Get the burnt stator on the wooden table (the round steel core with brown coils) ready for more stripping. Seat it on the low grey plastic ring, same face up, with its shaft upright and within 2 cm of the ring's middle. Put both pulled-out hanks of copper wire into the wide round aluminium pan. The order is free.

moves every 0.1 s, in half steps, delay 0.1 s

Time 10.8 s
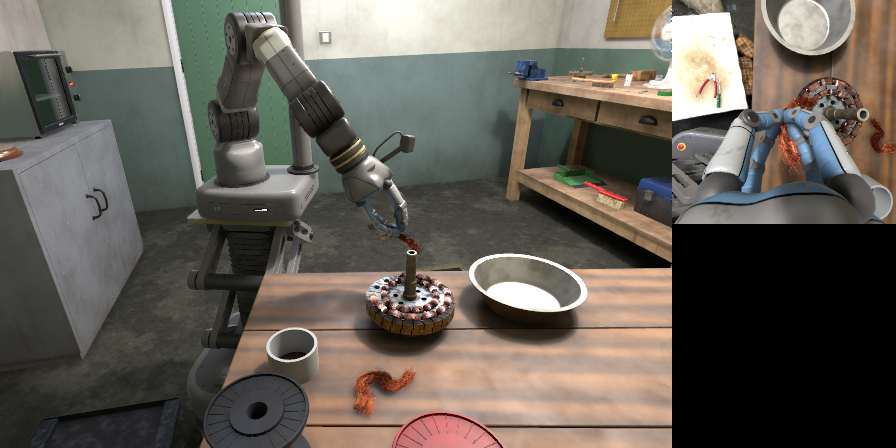C524 R525569404555583488437531429007t500493622i506500623m500513623r487500623e463495467

R597516477495534489500
R593520479496532484500
R587522478496530482500
R583524480498530480500
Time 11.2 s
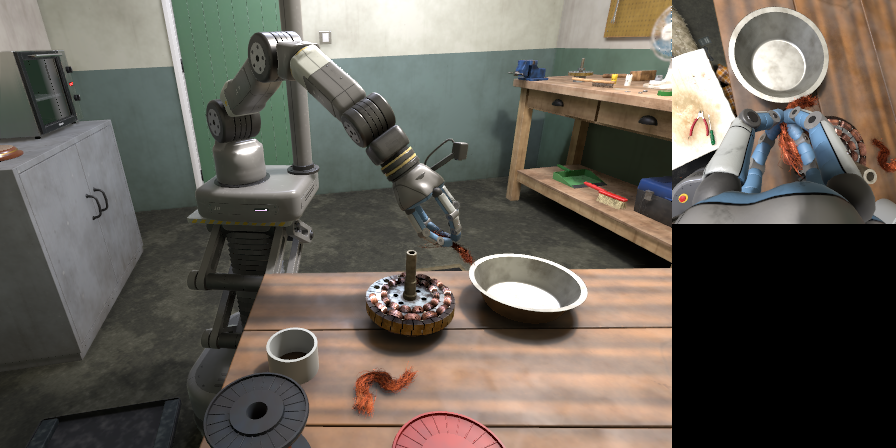C524 R546572399557577471425536445007t500493622i506500623m500513623r487500623e473504467

R580526480498528477500
R576526481498526474500
R567526484498522474500i497500498
R557524485498518477500t500502499
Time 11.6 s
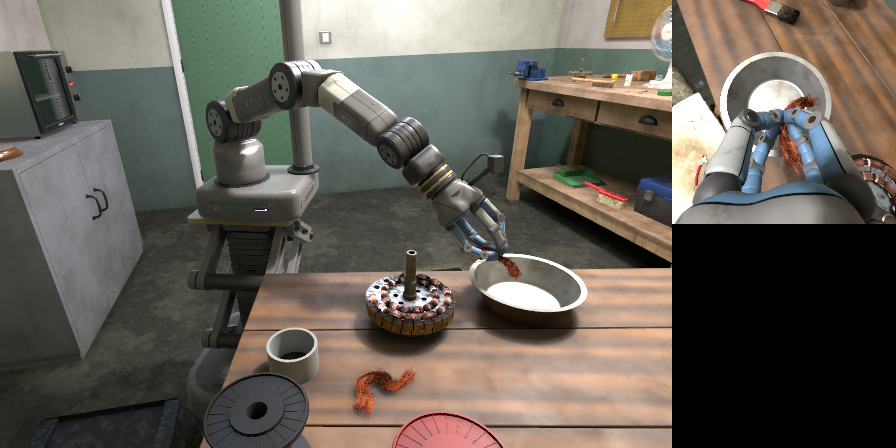C524 R563576394563565458423549460007t500492622i506500623m500513623r487500623e482517467

R546520490496514482500
R530512494496508487500
R518508496497504491500
hold
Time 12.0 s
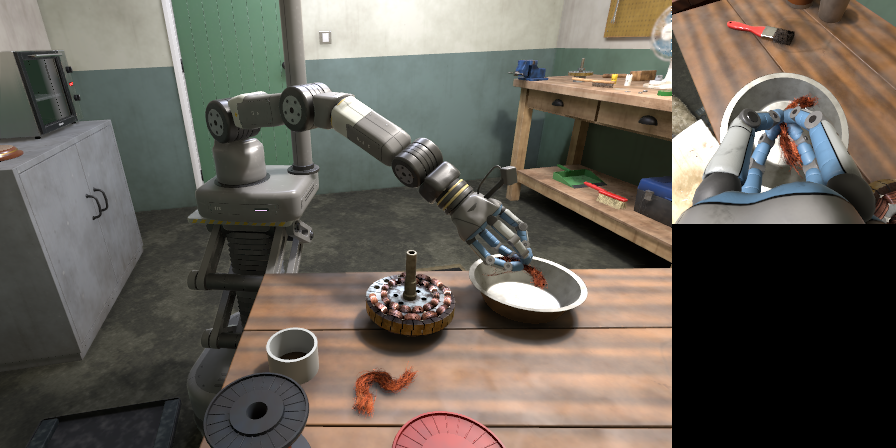C524 R571579392567556452426558465007t500493622i507500623m500513623r487500623e486528467

hold
Rt500501499
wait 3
R506502497t500502499
hold
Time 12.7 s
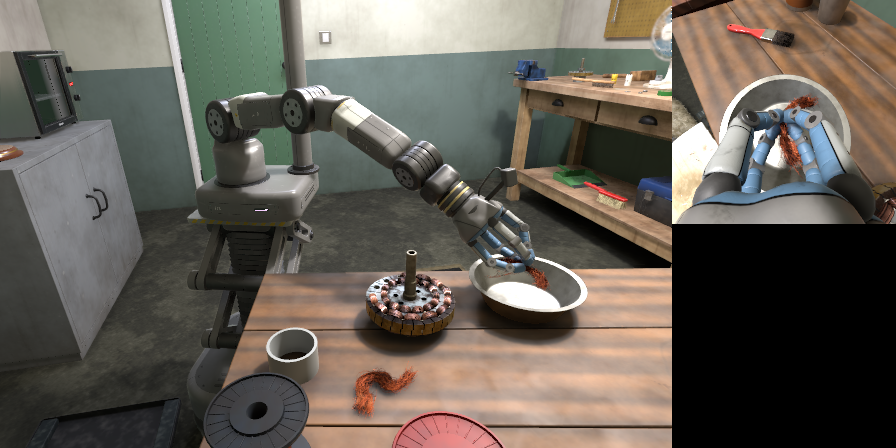C524 R571580392567555451427559465008t500492622i507500622m500513623r487500623e487530467

hold
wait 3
R504502502
R508514503t500501499
R514528503
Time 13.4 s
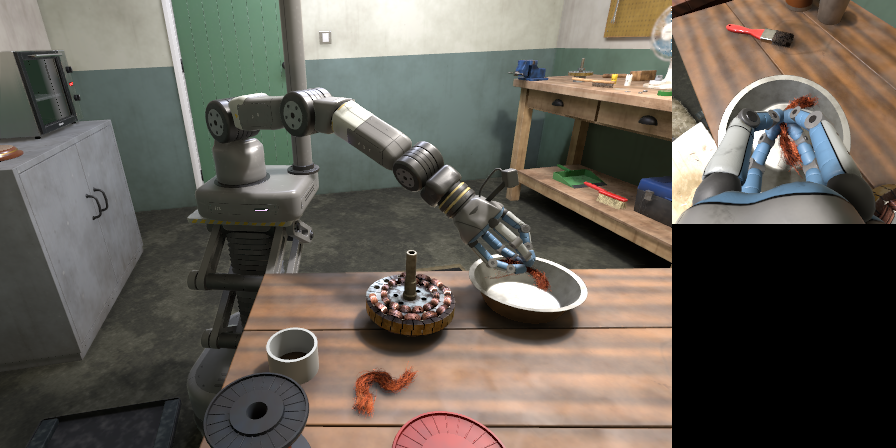C524 R571580391567555451427559465008t500492622i507500622m500513623r487500623e487531466

R511534503
R507532502
R504520502
hold
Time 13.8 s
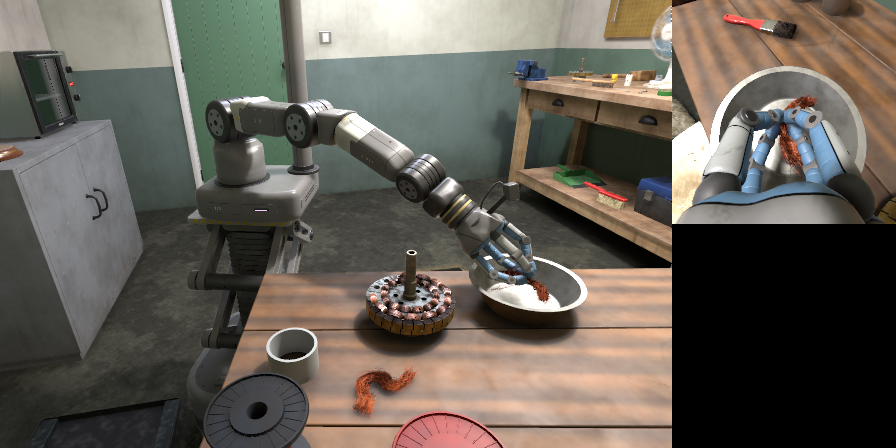C524 R573586392567555451427559465008t500492622i506500622m500513623r487500623e488538466

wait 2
Rt500500499i499500499m500496498r504500498
Rt500494500i506500501m500500499r500500499
Rt500488501i514500502m500504500r496500500
Rt500487501i516500501m500506500r494500500
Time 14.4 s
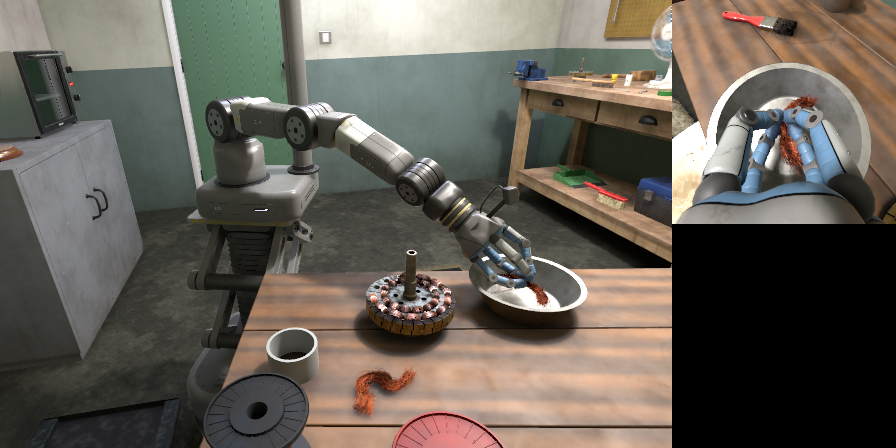C524 R573587392567555451427559465010t500490621i507500622m500513623r487500623e488538466

Rt500491501i511500501r494500500
Rt500497500r496500500
Ri501500500r499500500
Rt500501500
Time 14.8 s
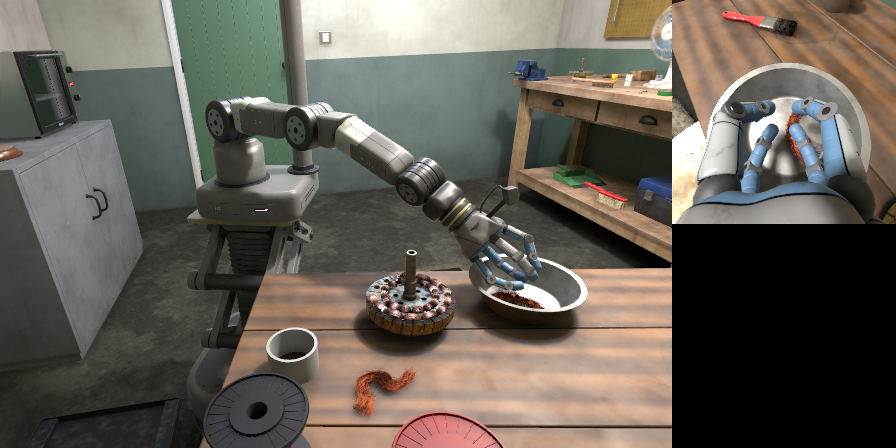C524 R573587392567555451427559465027t500478623i521500624m500518623r481500623e488538466

Rt500502500i499500499
hold
Ri499500500
R503492500t500496500i504500500m500505500r495500500
R503474500
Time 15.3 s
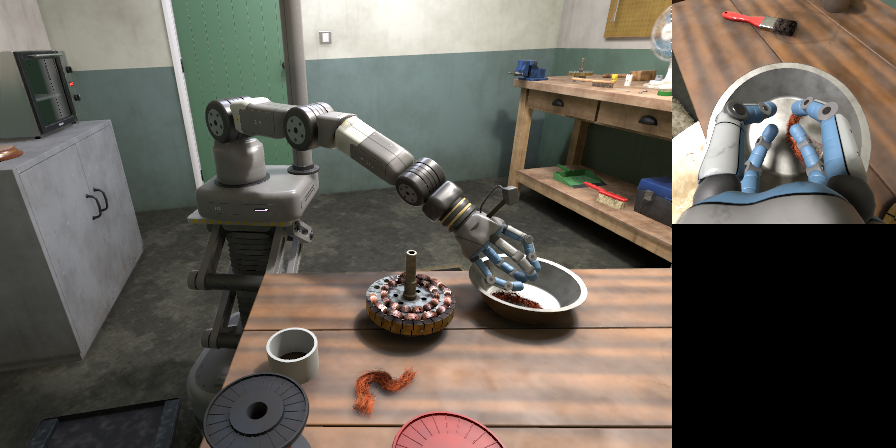C524 R573587392567555451427559465026t500480622i520500623m500519623r481500623e488538466

R500452497500502500500t500497501i503500500
R490428493
R475416482500504500500t500488500i512500500m500512500r487500500
R463412472499506499500t500476500i524500500m500524500r476500500
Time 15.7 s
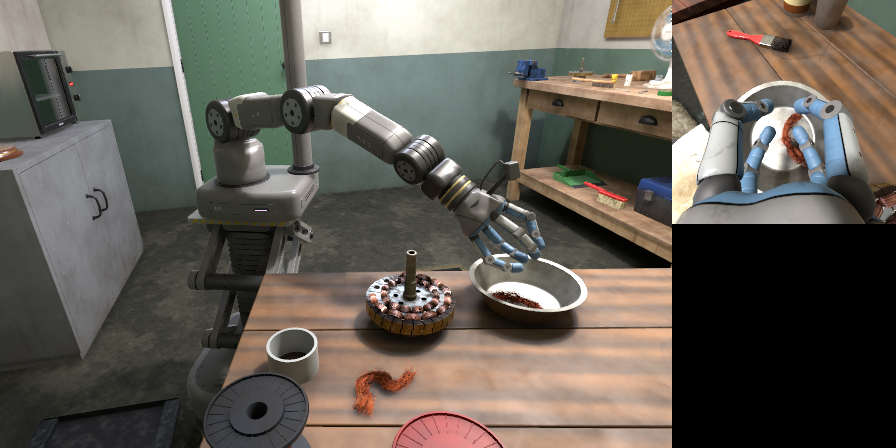C524 R570574390567555450427559466035t500476623i524500623m500524623r477500623e487530466

R452418463497508497500t500472500i528500500m500528500r472500500
R442428456496510496500
R432444449496512496500
R424464443497514497500
